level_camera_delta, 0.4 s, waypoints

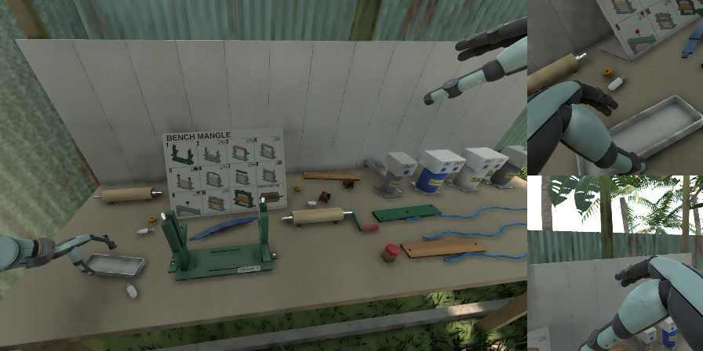R 221 36 263, -44 49 76, 63 -43 64, 81, tips 13 -10 103, 18 89 104, 3 90 105. L -456 530 328, 45 89 -4, -10 0 -100, 68, tips 13 1 104, 18 -80 105, 4 -80 105. Base. Camera 576, 0 58 81, 100 -1 0

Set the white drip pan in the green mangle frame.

R500500500 L514524500500500501500t500500500i500500500m500500500 B500500500
